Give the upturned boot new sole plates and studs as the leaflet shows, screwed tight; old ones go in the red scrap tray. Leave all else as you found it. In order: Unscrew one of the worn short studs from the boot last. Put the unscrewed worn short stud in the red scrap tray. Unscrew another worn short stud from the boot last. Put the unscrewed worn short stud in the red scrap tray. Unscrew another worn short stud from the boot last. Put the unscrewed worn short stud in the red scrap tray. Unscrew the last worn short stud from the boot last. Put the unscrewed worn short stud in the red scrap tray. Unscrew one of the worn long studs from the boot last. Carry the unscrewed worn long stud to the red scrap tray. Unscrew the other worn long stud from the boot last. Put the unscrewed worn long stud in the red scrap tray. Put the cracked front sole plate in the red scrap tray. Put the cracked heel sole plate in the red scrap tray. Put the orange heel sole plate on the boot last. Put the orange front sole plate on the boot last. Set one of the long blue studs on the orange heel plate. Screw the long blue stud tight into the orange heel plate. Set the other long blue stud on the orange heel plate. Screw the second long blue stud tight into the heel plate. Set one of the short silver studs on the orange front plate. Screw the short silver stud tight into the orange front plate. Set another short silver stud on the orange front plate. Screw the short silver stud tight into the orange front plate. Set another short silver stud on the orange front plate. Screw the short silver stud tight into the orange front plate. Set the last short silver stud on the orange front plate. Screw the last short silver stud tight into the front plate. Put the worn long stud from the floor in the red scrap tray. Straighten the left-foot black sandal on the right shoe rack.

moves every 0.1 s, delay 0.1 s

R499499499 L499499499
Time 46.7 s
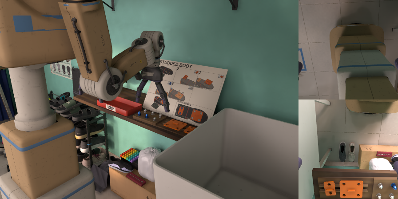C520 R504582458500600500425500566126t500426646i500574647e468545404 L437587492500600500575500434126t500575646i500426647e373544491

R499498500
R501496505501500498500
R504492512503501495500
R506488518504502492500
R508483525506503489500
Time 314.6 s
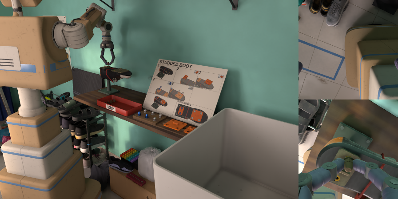C520 R434581642500600499596500473008t500488646i500512646e431502584 L318636607500600500596500473126t500575646i500426647e272595563

hold
R501491491501504500500
R502486483500511500500
R504488469500527500500
R505495458500542500500
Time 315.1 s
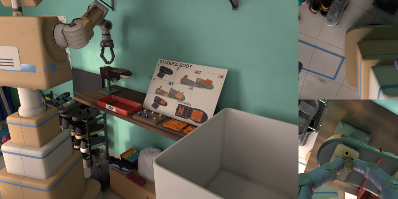C520 R434579640500600500595500469008t500488646i500512646e435499582 L318636607500600500596500473126t500575646i500426647e272595563

R506496452500549500500e550487475
R506498450499553500500e543487472
R505499448499554501500e537490472
R505499450499553501500e533494472
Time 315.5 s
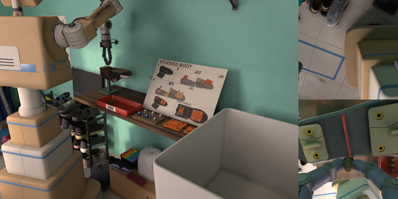C520 R436577620501600501552500414008t500488646i500512646e456492571 L318636607500600500596500473126t500575646i500426647e272595563

R505499450499553501500e529495472
R505500449498553501500e527499473
R506502449498554501500e526501472
R506505451498553501500e521499473
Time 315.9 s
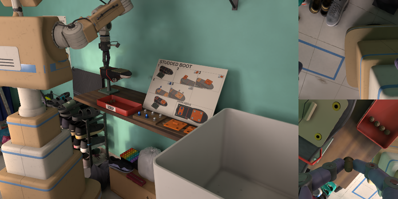C520 R438577602500600501486501401008t500488646i500512646e470490558 L318636607500600500596500473126t500575646i500426647e272595563

R507513453498554501500e520505476
R507521458498553501500e520514481
R508530464498553503500
R508536469498554506500
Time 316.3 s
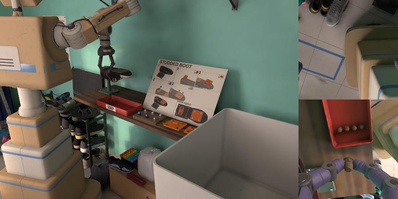C520 R441581582500600501420500439008t500488646i500512646e479493547 L318636607500600500596500473126t500575646i500426647e272595563

R509540472497554507500
R509539474495552506500
R508538476493550503500
R507536479492546500500e508530494
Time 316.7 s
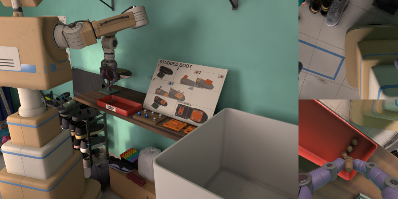C520 R445599568491600500403491523008t500488646i500512646e489508538 L318636607500600500596500473126t500575646i500426647e272596563

R504531484495531497500
R502523489499514495500
R500512494
hold
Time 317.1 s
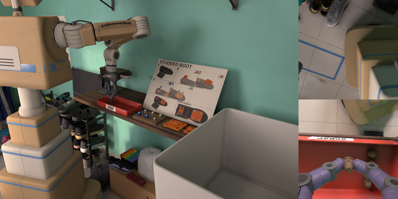C520 R448613562493600497424497565008t500488646i500512646e491518538 L318636607500600500596500473126t500575646i500426647e272595563

hold
hold
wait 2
R498498501
hold
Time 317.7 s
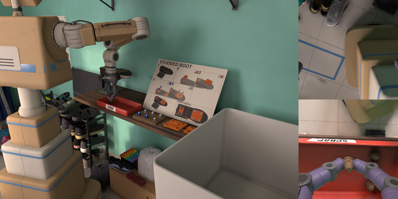C520 R448614561494600497424497565008t500488646i500512646e491518538 L318636607500600500596500473126t500575646i500426647e272595563

hold
R499499500
hold
R499500499500500499500
R499507498501500497500
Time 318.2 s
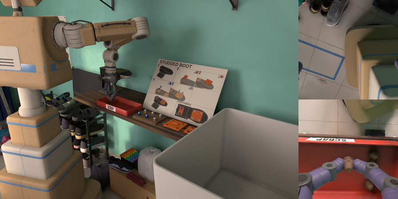C520 R448614562494600497424497565008t500488646i500512646e490518539 L318636607500600500596500473126t500575646i500426647e272595563

R498514499502500496500e498515509
R498518499503500496500
R499518499502500497500
R499514499
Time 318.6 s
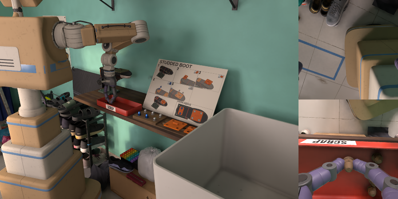C520 R447620562499600499424499565008t500488646i500512646e489523542 L318636607500600500596500473126t500575646i500426647e272596564

R499510499
R499504499
hold
hold
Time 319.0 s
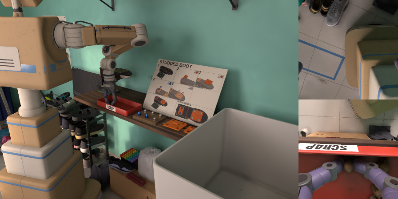C520 R447625561500600500424500565008t500488646i500512646e489527543 L318636607500600500596500473126t500575646i500426647e272596564

Rt500510496i500486494
Rt500501500i500499500
Rt500498500i500502500
Rt500496500i500504500
hold
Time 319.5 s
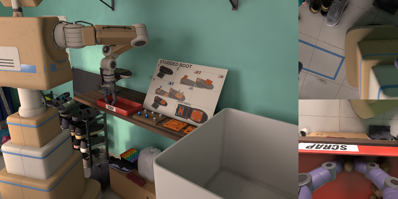C520 R447625561500600500424500565011t500486646i500514646e489527543 L318636607500600500596500473126t500575646i500426647e272596564

hold
Rt500498500
Ri500501500
hold
R499498500t500499500
R499495500
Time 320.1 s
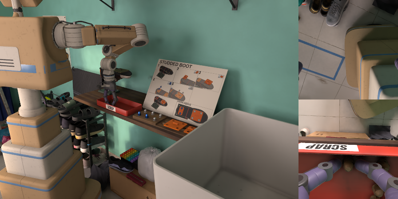C520 R447625561500600500424500565019t500482646i500517646e489527543 L318636607500600500596500473126t500575646i500426647e272596564

R499489500
R499482499500500501500i500501500
R499476499498500503500
R500475499497500505500
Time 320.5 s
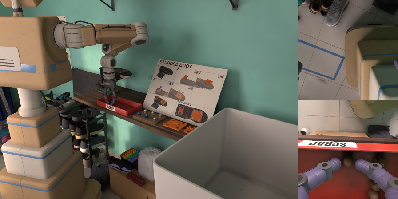C520 R447621562499600500424499565020t500481646i500517646e489524542 L318636607500600500596500473126t500575646i500426647e272596564

R500476500496500505500
R499482500497500504500
R499491500
hold
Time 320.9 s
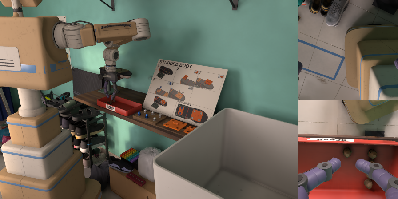C520 R447612562492600496425497565020t500481646i500518646e491519536 L318636607500600500596500473126t500575646i500426647e272596564

hold
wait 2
Rt500497501i500503501
Rt500484504i500516504
Rt500465505i500536505
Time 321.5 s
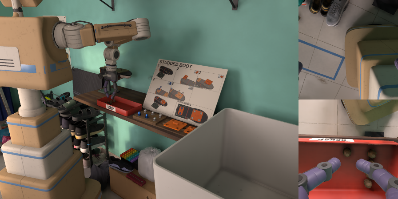C520 R447611562492600496425497566021t500481646i500519646e491519536 L318636607500600500596500473126t500575646i500426647e272596564

Rt500456501i500547500
Rt500462496i500541496
Rt500477495
hold
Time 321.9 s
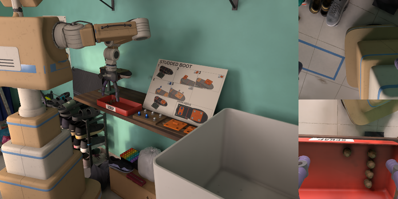C520 R447611562492600496425497566111t500436650i500563650e491519536 L318636607500600500596500473126t500575646i500426647e272596564

hold
Rt500498499
R499493501500500502500t500511500i500488500
R499484505501500504500t500512500
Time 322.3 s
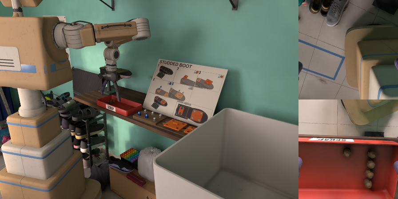C520 R447611562492600495425497566126t500426646i500574647e491519536 L318636607500600500596500473126t500575646i500426647e272596564

R499472510503494504500t500511499i500490499
R498461515506484501500t500507499i500491499
R497453518507473498500t500506500i500489500e494470504
R496446520507465495500t500505500i500488500e489458509
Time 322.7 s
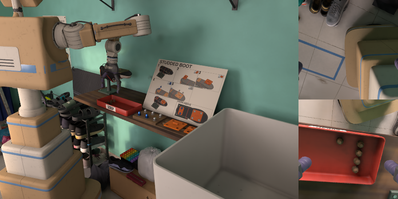C520 R447599567488599500416490553101t500441646i500558647e492515532 L318636607500600500596500473126t500575646i500426647e272596564

R497447525505461494500t500506500i500488500e482452514
R500452532502460493500t500507500i500489496e477455520
R505463541500460494500t500508500i500488491e472460526
R509478549499460495500t500508500i500487485e470472533
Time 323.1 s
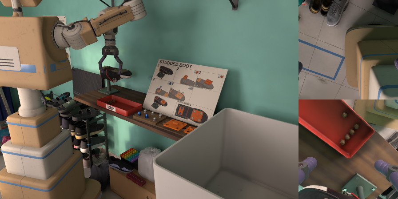C520 R447580577495600502400495506081t500447646i500545646e485497537 L318636607500600500596500473126t500575646i500426647e272595563

R513490554499460496500t500508497i500489488e471485537
R514496555500460498500t500508494i500490493e473494537
R514499552501463499500t500508490i500490497e475501535
R512501544502469499500t500511488i500489499
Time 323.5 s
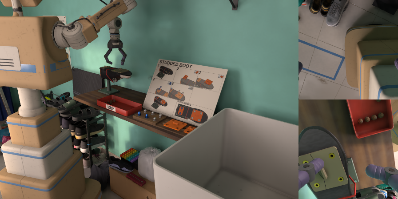C520 R453574599499600499414498449056t500458643i500530632e473488552 L318636607500600500596500473126t500575646i500426647e272595563

R509505531502479499500t500511490i500488500
R505510518t500509494i500495500
R503511509t500506498i500495500
Rt500505499
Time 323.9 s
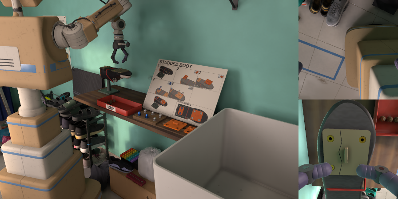C520 R457577614499600499434499425029t500472631i500518631e466491562 L318636607500600500596500473126t500575646i500426647e272595563

Rt500504500
Rt500507500
R499499499500500500500
R499499499t500505500
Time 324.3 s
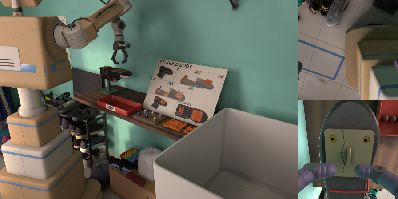C520 R457578615500600500434500425020t500478630i500515631e466491562 L318636607500600500596500473126t500575646i500426647e272595563

Rt500504500
Rt500499499i500499499
Rt500502498i500494497
R499498498t500502500i500499500
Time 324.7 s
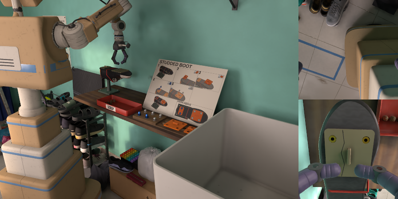C520 R457578615500600500434500425017t500482630i500515630e466492563 L318636607500600500596500473126t500575646i500426647e272595563

Rt500504499i500495498
Rt500501501i500503502
Ri500503501
Rt500500501
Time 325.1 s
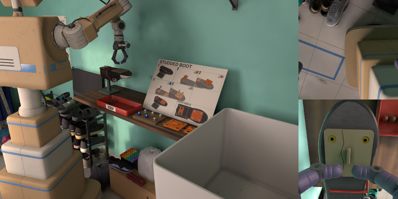C520 R457578615500600500434500425011t500485630i500513630e466491562 L318636607500600500596500473126t500575646i500426647e272595563

R499500499
R499506499
R499512499500499500500
R500516499
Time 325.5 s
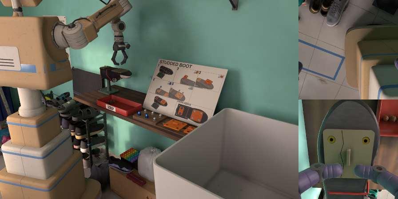C520 R457579615500600500434500425014t500485630i500515631e466492563 L318636607500600500596500473126t500575646i500426647e272595563

R500517498
R499514498
R499510499
R499505499
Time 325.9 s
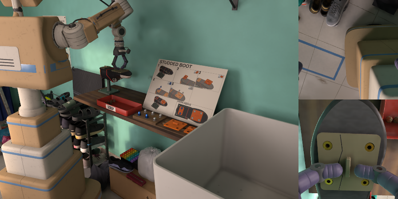C520 R457587614500600500435500424014t500485630i500515631e468496564 L318636607500600500596500473126t500575646i500426647e272595563

R500501499
hold
hold
Rt500505500i500495500
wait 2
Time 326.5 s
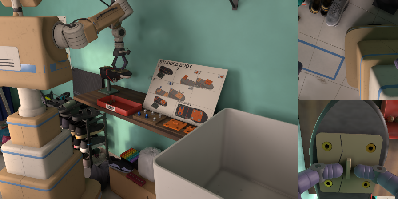C520 R457587614500600500435500424014t500485630i500515630e468497564 L318636607500600500596500473126t500575646i500426647e272595563

Rt500503501i500496501
Rt500498501i500496501
Rt500498500i500499500
Rt500500499i500497498
Rt500503498
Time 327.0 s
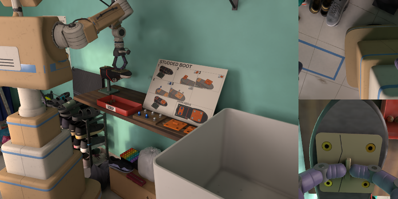C520 R457587614500600500435500424004t500489630i500509631e468497564 L318636607500600500596500473126t500575646i500426647e272595563

Ri500496498
Rt500503499
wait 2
R500495499
R500492499
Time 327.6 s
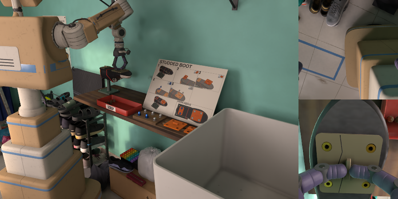C520 R457588614500600500435500424002t500490629i500509629e468497564 L318636607500600500596500473126t500575646i500426647e272595563

R499489499
R499488499
R499488499
R499489499
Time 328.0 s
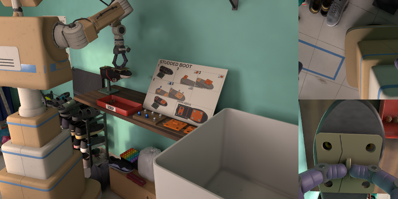C520 R457584614500600500435500424002t500490629i500509630e467495564 L318636607500600500596500473126t500575646i500426647e272595563

R499493499
hold
hold
R497490494500502500500
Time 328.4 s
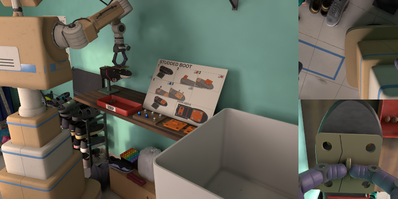C520 R457582615500600500435500424002t500490629i500509630e467494563 L318636607500600500596500473126t500575646i500426647e272595563

R495484487500505500500
R490486475500512500500
R485493464500520500500
R482497458500525500500
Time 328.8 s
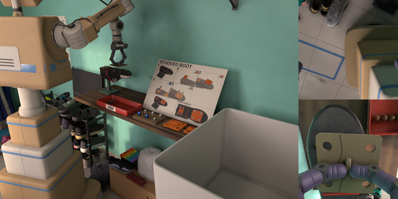C520 R454577607500600500425500433002t500490629i500509630e470491559 L318636607500600500596500473126t500575646i500426647e272595563

R483500457500526500500e515500480
R486505455499527500500e513498479
R492511456499527501500e515504479
R502520461501526504500e523517474
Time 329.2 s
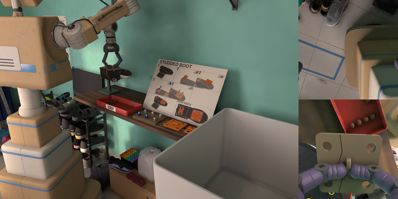C520 R448578592501600501408501461002t500490629i500509630e477491549 L318636607500600500596500473126t500575646i500426647e272595563

R510528466503526507500e530531466
R517532471503526508500e530540462
R521534475503527508500e526541457
R522534477504526508500
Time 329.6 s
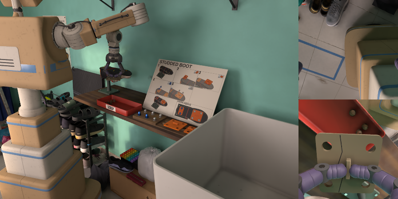C520 R453591576493600506400492504002t500490629i500509630e488503535 L318636607500600500596500473126t500575646i500426647e272596563

R521534477504526507500
R521531476502526505500
R521529475499525503500
R519522471496524501500
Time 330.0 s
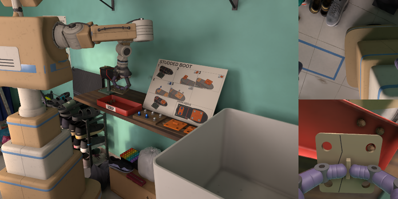C520 R461604568487598514409482537002t500490629i500509630e494519514 L318636607500600500596500473126t500575646i500426647e272596563

R517514469493522499500
R512512475493515497500
R507513483494506495500
R503508491496501496500
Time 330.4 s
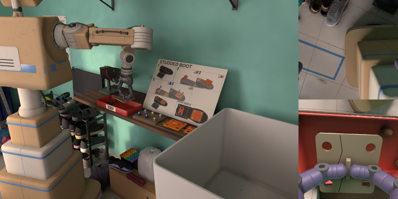C520 R469614555491599509425488565002t500490629i500509630e494526503 L318636607500600500596500473126t500575646i500426647e272596563

hold
hold
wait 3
R498499500
hold
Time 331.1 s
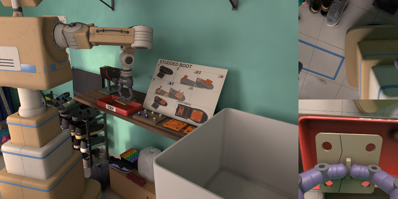C520 R470615554494600506424491565002t500490629i500509630e494526505 L318636607500600500596500473126t500575646i500426647e272596564

R499498500
hold
hold
R499508500496501496500
R498518500493501494500
